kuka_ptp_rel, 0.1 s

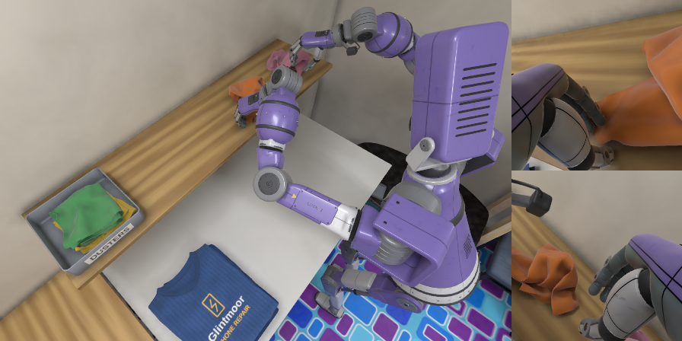R joints 130 51 -73 103 78 -69 34, 568 -143 1266, 29 12 -95, 88 36 31, 28, tips 15 25 125, 21 68 126, 4 69 125, -13 69 121. L joints 106 14 -55 84 35 -116 85, 607 70 1147, 9 -11 -99, -77 -64 0, 25, tips 15 -27 124, 21 -67 125, 4 -67 126, -12 -67 122. Torso joints 451. Base. Camera 158 565 1826, 36 -42 -83, -76 -65 0

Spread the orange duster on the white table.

L: GRIP(25.0)
